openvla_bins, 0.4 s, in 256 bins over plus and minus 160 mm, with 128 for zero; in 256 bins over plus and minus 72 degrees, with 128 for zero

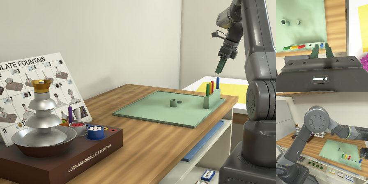R 381 -102 1724, -31 88 37, 47 -20 86, 22. Base. Camera 1296, 0 -97 -23

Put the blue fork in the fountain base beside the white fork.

126 128 127 128 128 128 52 128 128 128
